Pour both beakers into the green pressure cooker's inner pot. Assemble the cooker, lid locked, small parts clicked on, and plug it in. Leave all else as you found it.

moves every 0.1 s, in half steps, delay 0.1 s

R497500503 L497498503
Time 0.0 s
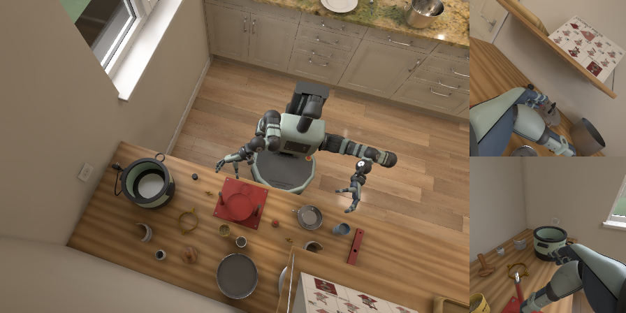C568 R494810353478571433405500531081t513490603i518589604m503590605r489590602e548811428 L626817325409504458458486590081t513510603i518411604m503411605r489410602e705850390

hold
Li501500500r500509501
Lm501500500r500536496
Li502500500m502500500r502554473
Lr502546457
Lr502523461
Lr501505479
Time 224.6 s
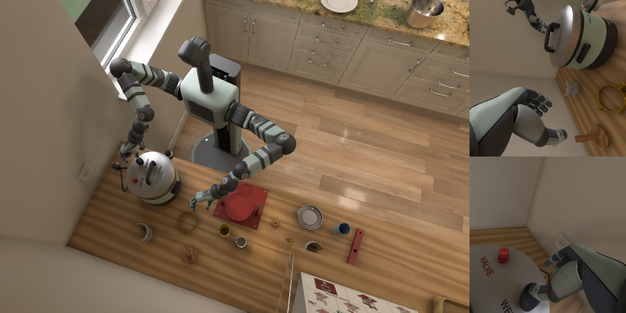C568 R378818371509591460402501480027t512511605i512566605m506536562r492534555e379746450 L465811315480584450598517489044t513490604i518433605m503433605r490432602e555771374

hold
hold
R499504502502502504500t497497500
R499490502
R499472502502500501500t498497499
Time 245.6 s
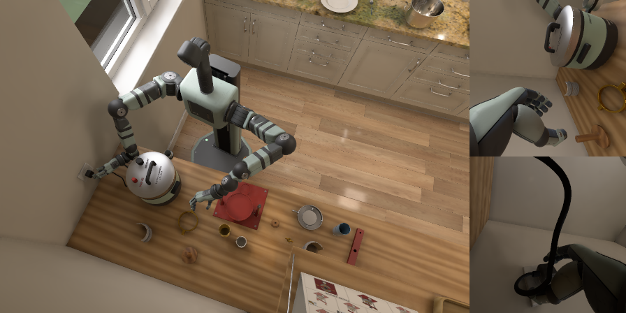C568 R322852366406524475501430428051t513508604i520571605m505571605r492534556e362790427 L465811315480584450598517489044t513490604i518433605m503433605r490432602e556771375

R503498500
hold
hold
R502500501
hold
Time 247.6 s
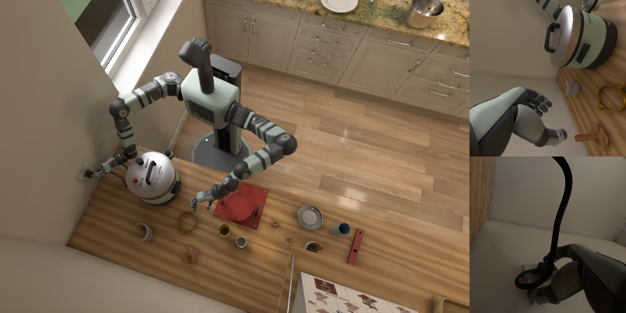C568 R320852366407524473503430429051t513508604i520571605m508573605r492534556e364789426 L466811315480584450598517489044t513490604i518433605m503433605r490432602e556771375

R475500511m495494502
R470502514500506497500m494494501
R466502516m494493501
R462502518
R460502516
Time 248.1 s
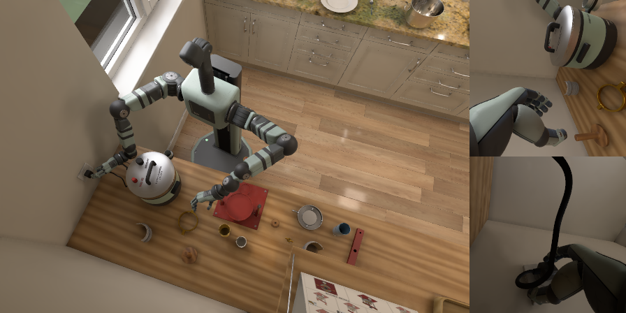C568 R320852366407524473503430428052t513508604i520571605m507573605r492534556e364789426 L466811315480584450598517489044t513490604i518433605m503433605r490432602e556771375

Rm493491502
R463502516
Rm493490502
Rm493489502
R460502516498510496500
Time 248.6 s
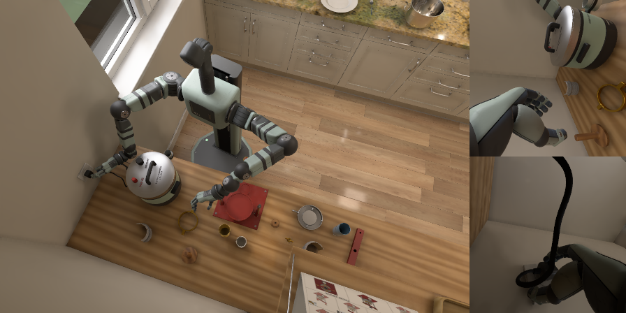C568 R320852366407524472504430428052t513508604i520571605m507574605r492534556e364789425 L466811315480584450598517489044t513490604i518433605m503433605r490432602e555770374

R459504518498512496500m492488501
R456504518m492487501
R456506518m493486501
hold
Rm494486501
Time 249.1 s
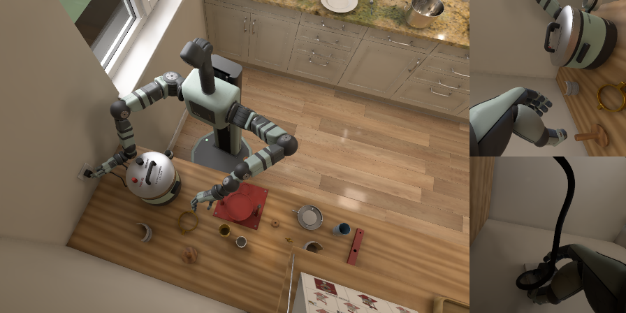C568 R319852367406523473503430428052t513508604i520571605m506573605r492534556e364790426 L466811315480584450598517489044t513490604i518433605m503433605r490432602e555770374

R459504518498510493500
Rm494485501
Rm494484501
hold
R473502514m494483501
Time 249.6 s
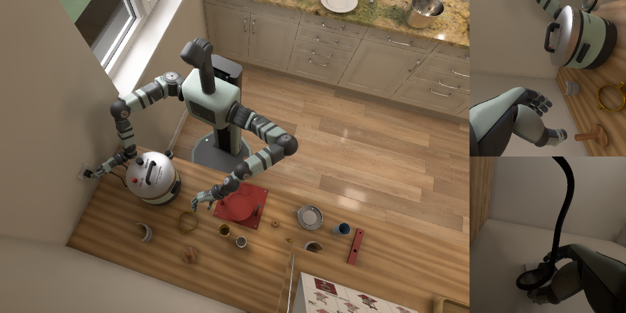C568 R319853367406523474503430429052t513508604i520571605m505573605r492534556e364790426 L466811315480584450598517489044t513490604i518433605m503433605r490432602e555770374

R492502509m494483500
R515498507498508496500m495483499
R534492510
R549476528
R557456544m502504499
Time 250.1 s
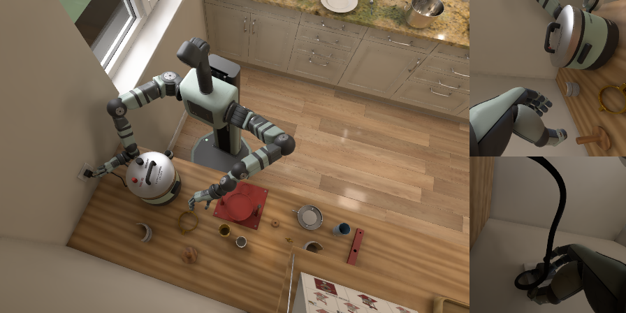C568 R323852368406525477499430429044t513508604i520571605m500558605r492534556e361790429 L463811315480584450598516489044t513490604i518433605m503433605r490432602e555771374

R553430552491494498500m503512500
R544408550484482497500m504513500
R536388532477468496500
R527376515474460497500m503504500
R524368496471454494500
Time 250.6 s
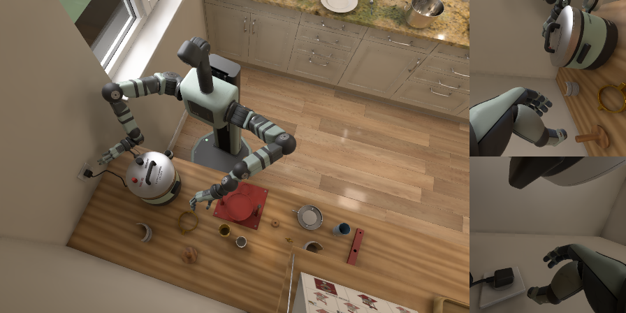C568 R336830377412523459508422438050t513508604i520571605m504570605r492534556e361773439 L465811315480584450598517489044t513490604i518433605m503433605r490432602e556771375

R524366486471454491500
R533372473473456485500
R545380462478462479500
R550404443486482470500
R551434426496506458500
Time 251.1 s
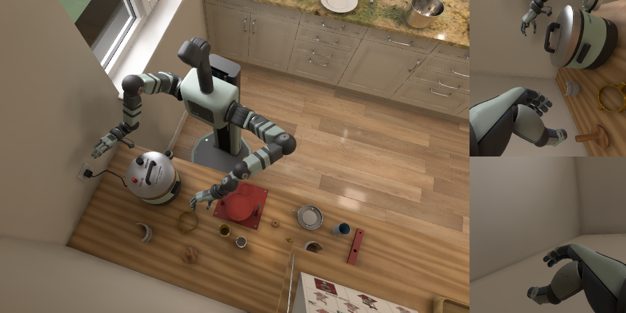C568 R345798369436520426516409462050t513508604i520571605m505571605r492534556e394749431 L465811315480584450598517489044t513490604i518433605m503433605r490432602e556771375

R536464426505520460500e429482573
R511482439510526466500e405522533
R491496445511532471500e437542482
R481498438511540471500e487542447
R478498430513546469500
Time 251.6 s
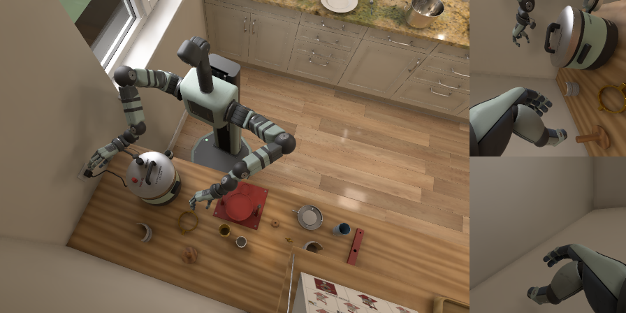C568 R350792352432544442479412458050t513508604i520571605m505571605r492534556e385747440 L464811315480584450598517489044t513490604i518433605m503433605r490432602e556771374

R475498433513548469500
R473496439510546472500e563544415
R472494449506538477500e566550420
R477488455503530481500e555556431
R481486463501524483500
